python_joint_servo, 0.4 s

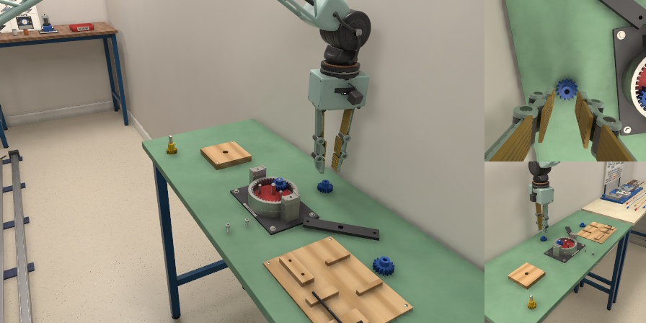R joints 15 57 67 0 56 -82, 981 -258 84, 0 0 -100, -92 40 0, 33. Torso joints 155. Base. Camera 256 -854 575, 52 71 -47, 80 -59 0
arm.servo_j([0.266, 0.996, 1.168, 0.004, 0.975, -1.424])
arm.gripper.move(0.033)
torso.move(0.155)
base.move(0.000, 0.000, 0.000)

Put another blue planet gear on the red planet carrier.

arm.servo_j([0.267, 1.009, 1.185, 0.004, 0.944, -1.425])
